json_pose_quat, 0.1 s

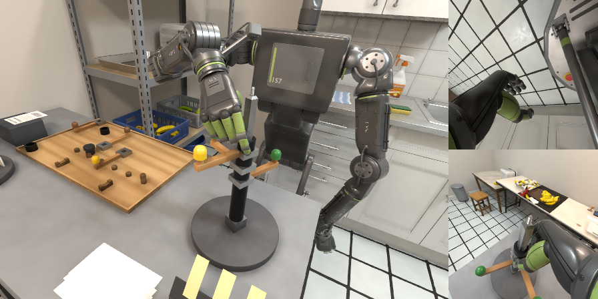R 533 22 1114, -18 42 -89, 90 43 2, 31, tips 15 15 124, 15 78 125, 7 44 74, -10 41 64, -22 40 57. L 44 283 462, -87 5 -49, -47 -39 79, 50, tips 15 -14 125, 21 -79 126, 4 -80 125, -12 -80 122, -28 -82 109. Base. Camera 909 158 1327, -78 -37 -51, -47 88 7
{"right": {"position": [0.533, 0.022, 1.114], "rotation": [0.195, -0.514, -0.824, -0.136], "gripper": 0.031, "thumb": [0.015, 0.015, 0.124], "index": [0.015, 0.078, 0.125], "middle": [0.007, 0.044, 0.074], "ring": [-0.010, 0.041, 0.064], "little": [-0.022, 0.040, 0.057]}, "left": {"position": [0.044, 0.283, 0.462], "rotation": [0.260, 0.716, -0.485, -0.430], "gripper": 0.050, "thumb": [0.015, -0.014, 0.125], "index": [0.021, -0.079, 0.126], "middle": [0.004, -0.080, 0.125], "ring": [-0.012, -0.080, 0.122], "little": [-0.028, -0.082, 0.109]}, "base": [0.000, 0.000, 0.000]}

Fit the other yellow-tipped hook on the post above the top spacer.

{"right": {"position": [0.534, 0.022, 1.115], "middle": [0.007, 0.044, 0.073], "ring": [-0.010, 0.041, 0.066], "little": [-0.022, 0.040, 0.059]}, "left": {"position": [0.044, 0.283, 0.461], "rotation": [0.259, 0.716, -0.485, -0.430], "thumb": [0.015, -0.014, 0.124], "middle": [0.004, -0.079, 0.125], "ring": [-0.012, -0.079, 0.122]}}
